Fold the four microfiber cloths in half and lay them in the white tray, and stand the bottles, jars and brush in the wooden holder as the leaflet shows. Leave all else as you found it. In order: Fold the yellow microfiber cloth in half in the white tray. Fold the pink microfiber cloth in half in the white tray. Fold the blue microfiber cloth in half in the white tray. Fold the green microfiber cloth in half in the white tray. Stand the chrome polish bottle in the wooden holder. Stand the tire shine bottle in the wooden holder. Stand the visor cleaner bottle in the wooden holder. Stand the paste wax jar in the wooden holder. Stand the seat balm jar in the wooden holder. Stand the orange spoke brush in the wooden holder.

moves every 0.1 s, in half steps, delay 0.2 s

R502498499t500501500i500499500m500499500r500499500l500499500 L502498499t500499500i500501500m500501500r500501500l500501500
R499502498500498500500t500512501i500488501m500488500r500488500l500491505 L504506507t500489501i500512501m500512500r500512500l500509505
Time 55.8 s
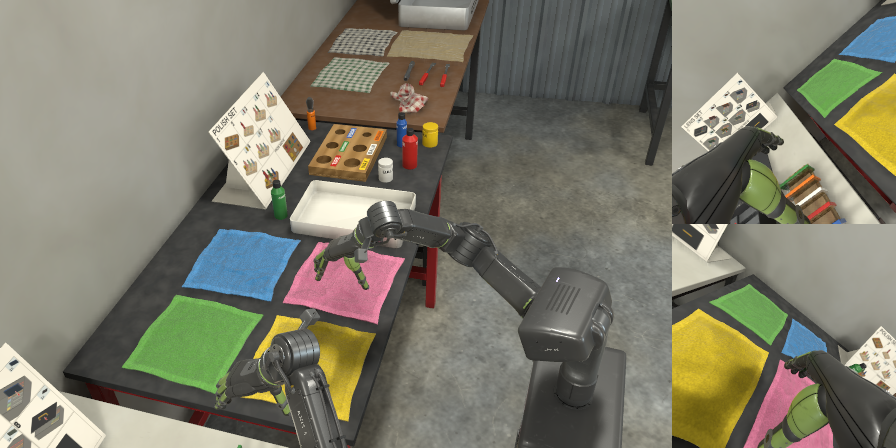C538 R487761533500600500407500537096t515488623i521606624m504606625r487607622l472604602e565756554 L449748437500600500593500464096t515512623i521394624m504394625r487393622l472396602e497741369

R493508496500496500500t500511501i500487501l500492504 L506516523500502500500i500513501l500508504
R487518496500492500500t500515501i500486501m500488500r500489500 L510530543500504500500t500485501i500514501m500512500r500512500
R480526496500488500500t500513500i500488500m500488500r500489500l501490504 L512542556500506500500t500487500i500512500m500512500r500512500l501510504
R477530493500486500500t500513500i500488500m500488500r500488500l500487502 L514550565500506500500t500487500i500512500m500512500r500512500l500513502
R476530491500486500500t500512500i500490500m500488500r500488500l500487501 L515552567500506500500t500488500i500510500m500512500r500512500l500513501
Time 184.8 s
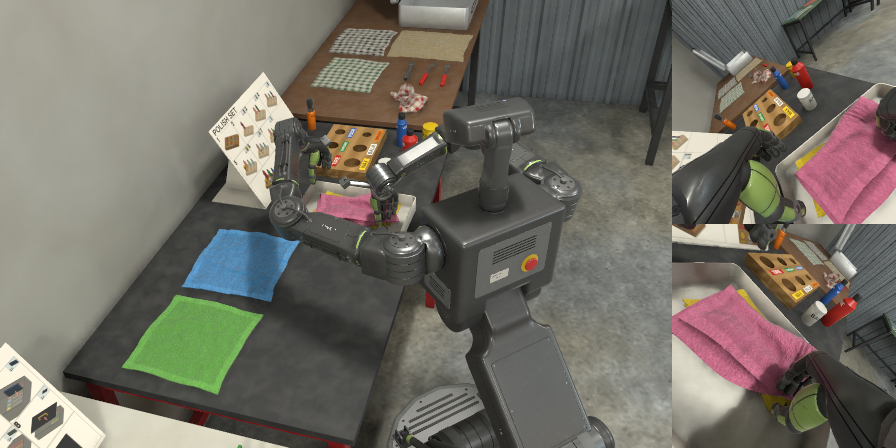C538 R514793632499599490513510599017t515531624i521563625m504563626r487564622l472566609e581724638 L472767658504600498455500411072t515497625i521410625m504410626r487409622l473409608e458740566

R507470512509504498500
R509470513511504499500
R508468515513504500500
R510468516513506498500
R508470515513506498500
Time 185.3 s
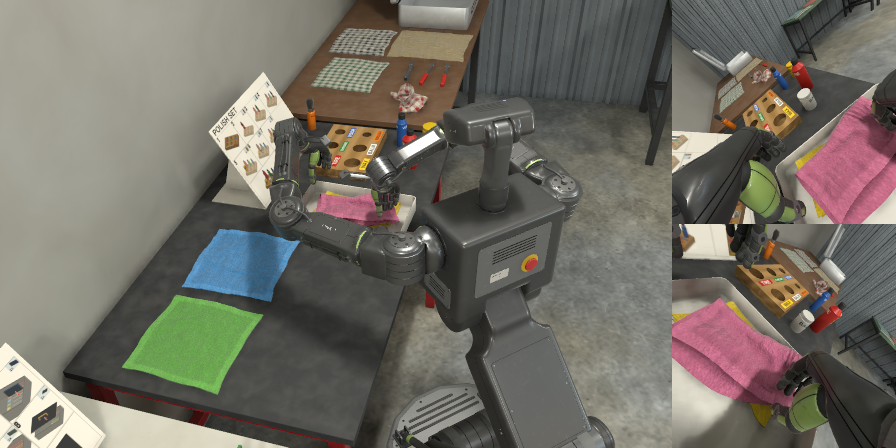C538 R515785636499600498516502599018t515531624i521563625m504563626r487564622l472566609e582719637 L472767658504600498455500411072t515497625i521410625m504410626r487409622l473409608e458740566

R507474512511504499500
R508480509506502500500
R507488504504502499500
R504496501
hold
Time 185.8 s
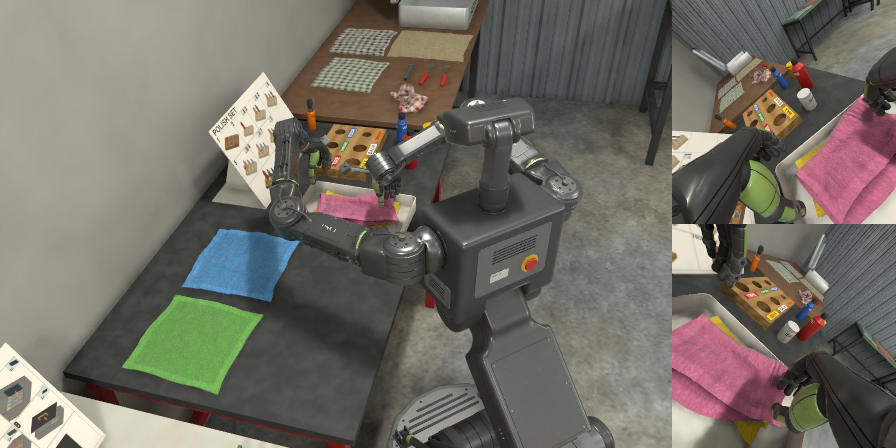C538 R517780639501600506519493598018t515531624i521563625m504563626r487564622l472566609e582716636 L472767658504600498455500411072t515497625i521410625m504410626r487409622l473409608e458740566

hold
R501498502500502500500t500494500i500506500m500506499r500506500l500505500
R502498509500504500500t500482500i500517500m500513499r500513500l500515500
R504500516500506500500t500480500i500520500m500519500r500519500l499517500
R504500520502510501500m500516500l501513500
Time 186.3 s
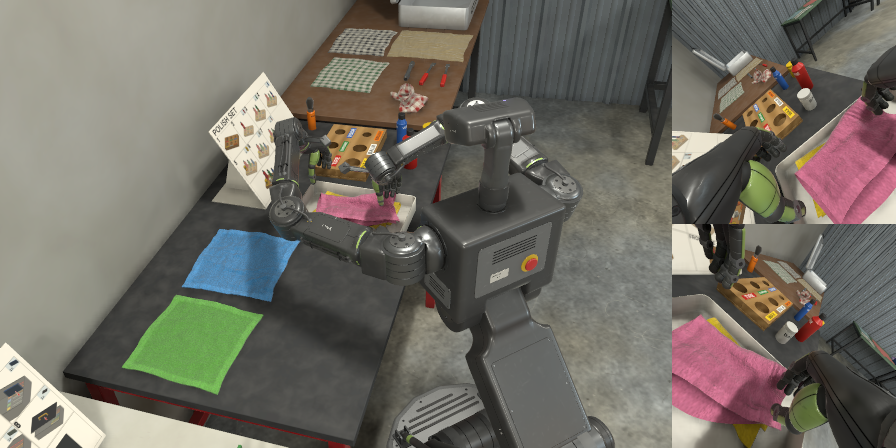C538 R517780640501600507521493598029t515525625i521569625m504568625r487569622l472572610e581716636 L472767658504600498455500411072t515497625i521410625m504410626r487409622l473409609e458740566

R502500521502512501500r500509500
R503500520502510501500l501504500
R503500520500510500500
R503500518500510500500
R502502513502506499500
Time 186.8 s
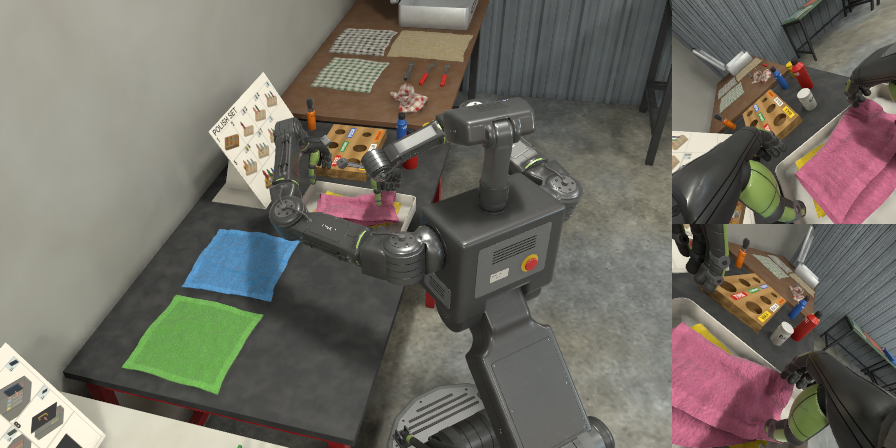C538 R517780646502600507530493595059t515510624i521584625m504584625r487584622l473587610e580717636 L472767658504600498455500411072t515497625i521410625m504410626r487409622l473409609e458740566

R503504509502504501500e497518503
R503508505e500522506
R503510503
R504508501
R504506501
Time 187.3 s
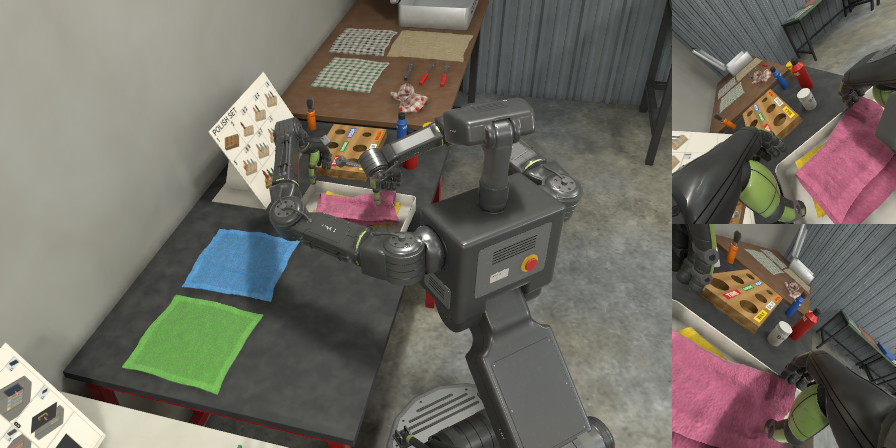C538 R517782649502600508534492594059t515510624i521584625m504584625r487584622l473587610e580720637 L472767658504600498455500411072t515497625i521410625m504410626r487409622l473409609e458739566

hold
hold
R502498499
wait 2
R502502499501502498500
R504508499e496516501
R504510499e499520504
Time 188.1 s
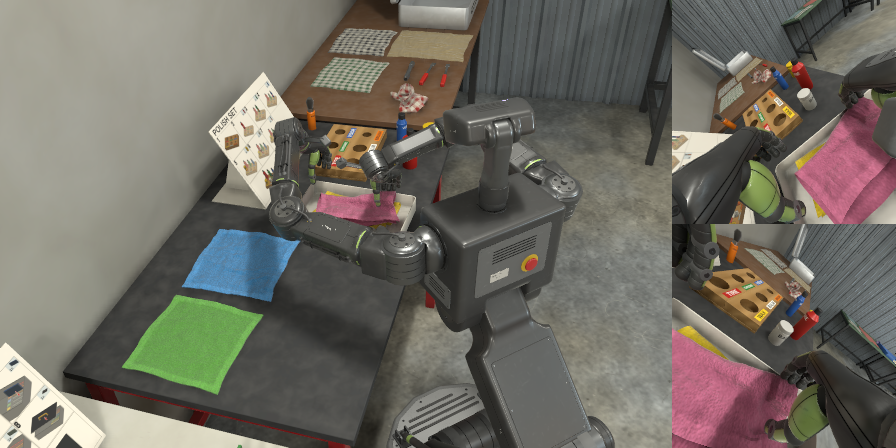C538 R517784649503600508534492594059t515510624i521584625m504584625r487584622l473587610e580721637 L472767658504600498455500411072t515497625i521410625m504410626r487409622l473409609e458739566

R504508499
R503508497
R503510497
R501510496e496518501
R501508496e499526504
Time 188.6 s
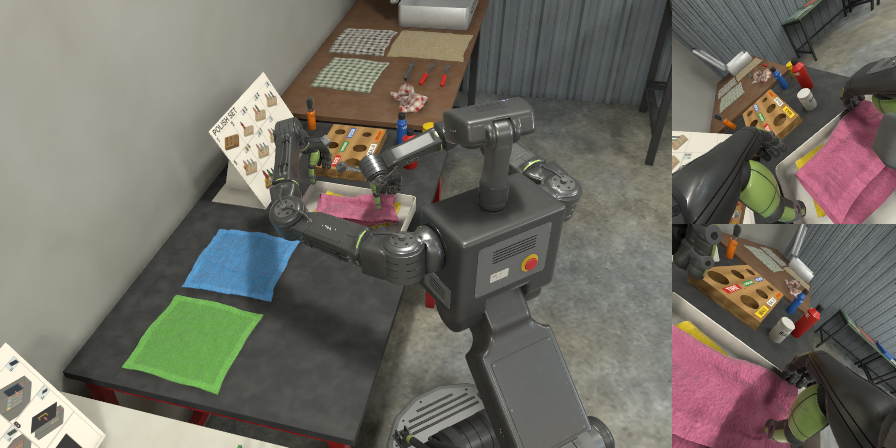C538 R517787649503600508534491594059t515510624i521584625m504584625r487584622l473587610e580724637 L472767658504600498455500411072t515497625i521410625m504410626r487409622l473409609e458739566

R501508496e496522501
R500508494e494516498
R500508492e494518498
R500504492e498520501
R498504491
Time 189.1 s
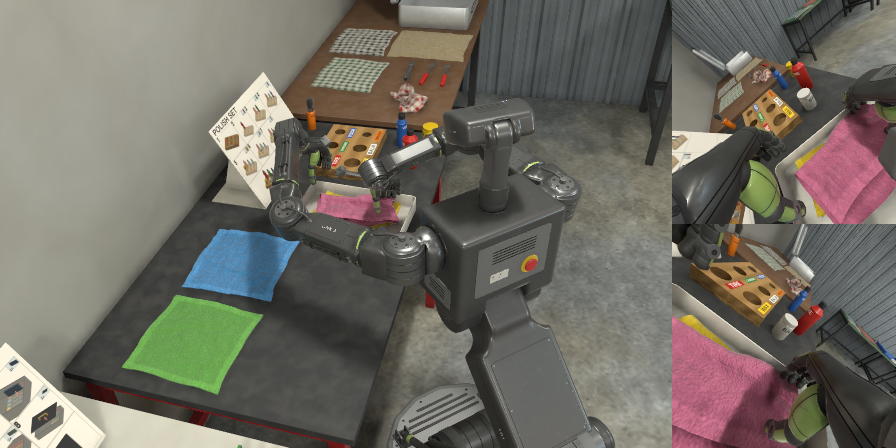C538 R517790647504600508534491593059t515510624i521584625m504584625r487584622l473587610e579730637 L472767658504600498455500411072t515497625i521410625m504410626r487409622l473409609e458740566

R498504491
R499506489
R500502487
R500500487
R499500489
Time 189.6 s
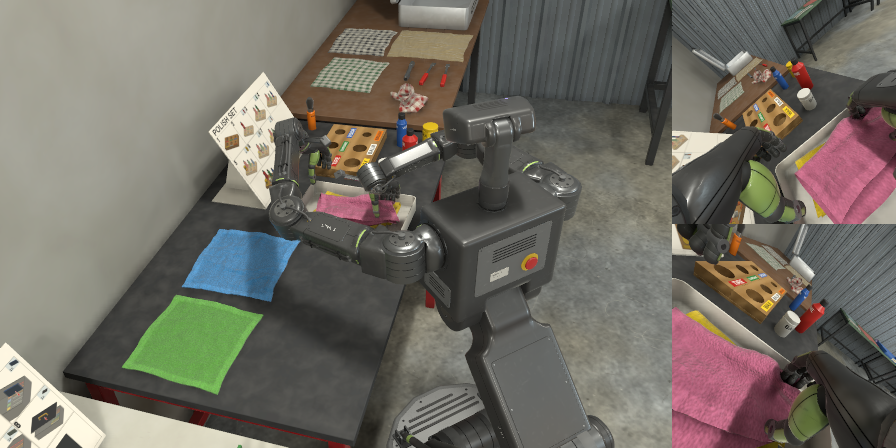C538 R516791645503600508534491593059t515510624i521584625m504584625r487584622l473587610e578732637 L472768658504600498455500411072t515497625i521410625m504410626r487409622l473409609e458739566

R499500489
R499500489
R497500489
R497500489
hold
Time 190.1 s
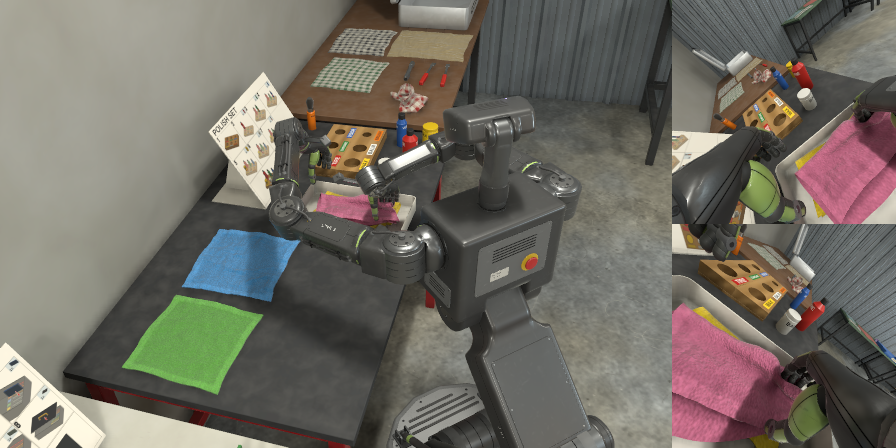C538 R515792642504600508534491594059t515510624i521584625m504584625r487584622l473587610e576732636 L472767658504600498455500411072t515497625i521410625m504410626r487409622l473409609e458739566

hold
hold
R507498506
R507498511501500502500
R509498513
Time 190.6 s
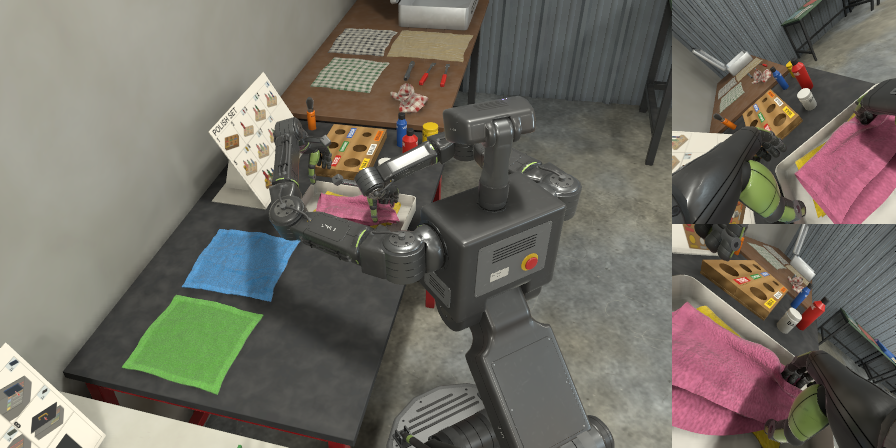C538 R515792642504600508534491594059t515510624i521584625m504584625r487584622l473587610e576732636 L472767658504600498455500411072t515497625i521410625m504410626r487409622l473409609e458739566

R509498513
R508498515
R508496515e509510505
R507494511e505508504
R507492504e505504504
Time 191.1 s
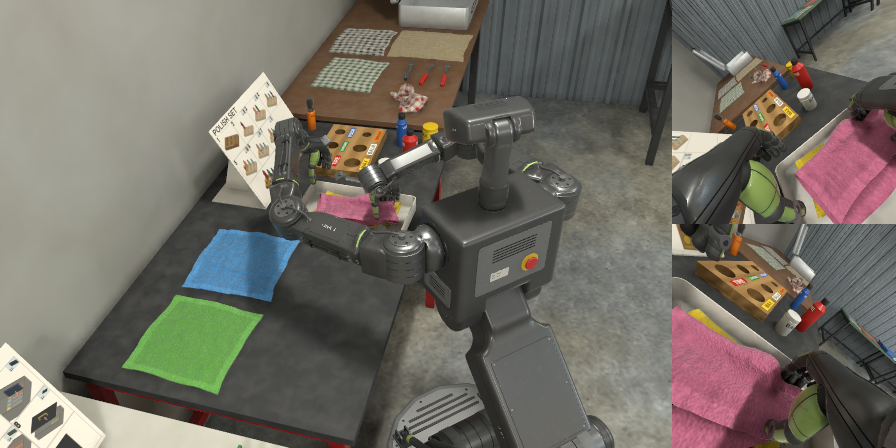C538 R516792646502600509534491593059t515510624i521584625m504584625r487584622l473587610e578733637 L472767658504600498455500411072t515497625i521410625m504410626r487409622l473409609e458740566

R503484503
R502488499
R502480499
R501476496
R501474496
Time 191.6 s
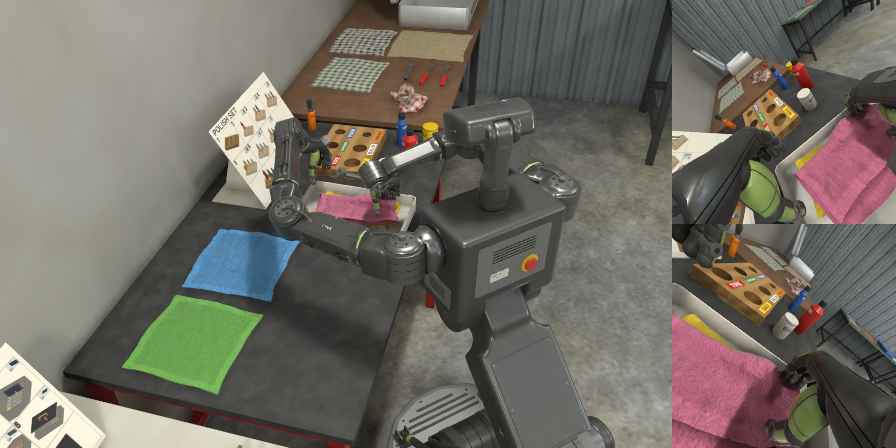C538 R516789647503600509534491593059t515510624i521584625m504584625r487584622l473587610e579732638 L472768658504600498455500411072t515497625i521410625m504410626r487409622l473409609e458740566

R502470494
R502466494
R500464492
R498460487
R498458485
